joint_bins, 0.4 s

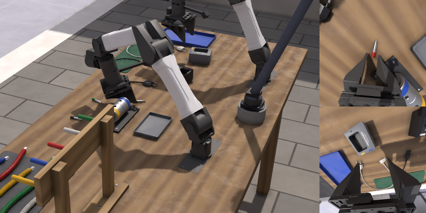R joints 1 27 72 83 92 1, 398 -297 115, -4 -3 -100, 0 100 -3, 75. L joints 15 44 73 74 76 54, 410 128 18, -23 -19 -95, -65 76 0, 30. Camera -459 1596 984, 40 -77 -51, -88 -47 3

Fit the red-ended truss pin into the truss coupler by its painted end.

128 128 128 128 128 128 255 122 143 113 142 110 117 80
